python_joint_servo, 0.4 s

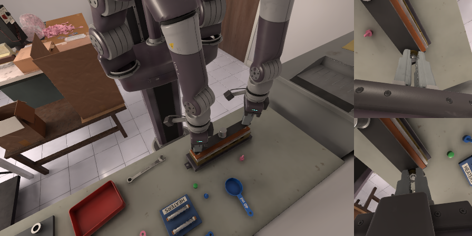R joints -19 33 28 103 -1 15 -43, 390 -75 938, 0 0 -100, 89 -46 0, 12. L joints -7 31 30 106 -1 13 56, 391 151 937, 0 0 -100, -74 67 0, 12. Torso joints 811. Base. Camera 632 -238 1436, -60 25 -76, 48 87 -9
right.servo_j([-0.336, 0.576, 0.493, 1.804, -0.013, 0.268, -0.747])
right.gripper.move(0.012)
left.servo_j([-0.117, 0.546, 0.516, 1.858, -0.014, 0.224, 0.970])
left.gripper.move(0.012)
torso.move(0.811)
base.move(0.000, 0.000, 0.000)

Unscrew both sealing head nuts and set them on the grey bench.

right.servo_j([-0.332, 0.576, 0.496, 1.794, 0.002, 0.282, -1.645])
right.gripper.move(0.000)
left.servo_j([-0.118, 0.533, 0.530, 1.851, -0.014, 0.225, 1.761])
left.gripper.move(0.000)
